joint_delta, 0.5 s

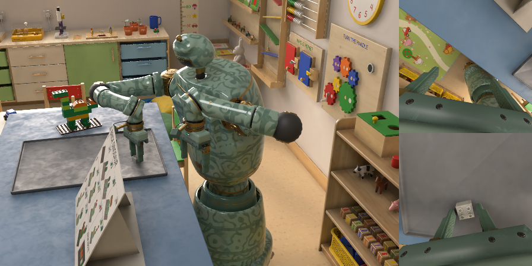R joints 104 28 -84 125 -131 118 55, 413 -74 28, 0 -1 -100, 4 -100 1, 45. L joints 162 70 -118 131 158 -119 98, 393 300 163, 0 0 -100, 0 -100 0, 110. Torso joints 154. Base. Camera 1141 1389 893, -52 -74 -43, -82 58 0

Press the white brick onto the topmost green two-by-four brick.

R500500500501499500501459 B500500500
